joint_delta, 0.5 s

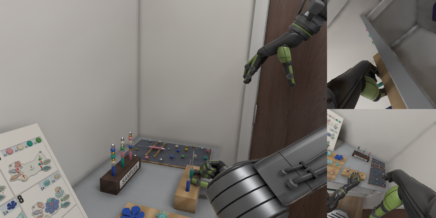R joints 160 8 -105 119 116 -68 101, 294 43 368, 0 0 -100, 100 0 0, 96, tips 15 -12 123, 21 106 124, 4 106 125, -13 107 122, -28 104 102. L joints 53 40 -117 114 -56 -89 27, 449 162 57, 87 49 3, -49 87 -3, 14, tips 14 -26 124, 15 -67 126, 6 -43 72, -10 -41 64, -21 -39 58. Torso joints 474. Base. Camera 183 695 404, 58 -78 -21, -80 -60 3

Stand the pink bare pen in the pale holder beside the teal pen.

R500501501498501498498500 L509500509614525445417501t500500500i500500500m500500502r500501502l501500501 T499 B500500500
